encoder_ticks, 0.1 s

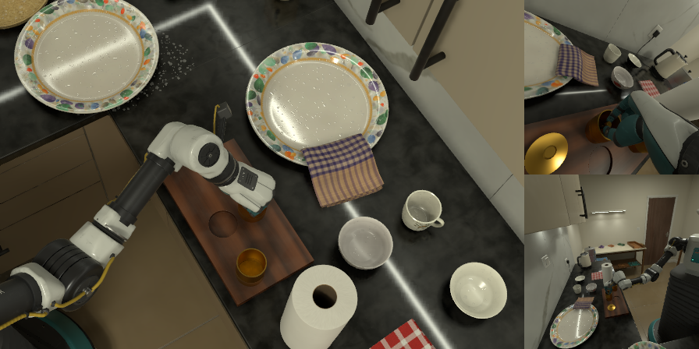R joints 41 10 62 -27 -87 66, 581 -421 86, 1 -1 -100, 28 -96 1, 1, tips 16 36 124, 16 59 126, 7 45 63, -10 43 56, -22 42 51. Torso joints 426. Camera 74 -640 1404, 39 16 -91, 51 -86 6
2511,2164,2750,1741,1055,2799,1,16,36,124,16,59,126,7,45,63,-10,43,56,-22,42,51,426

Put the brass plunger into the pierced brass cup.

2511,2164,2751,1741,1055,2799,0,18,47,120,18,47,122,7,45,63,-10,43,56,-22,42,51,426
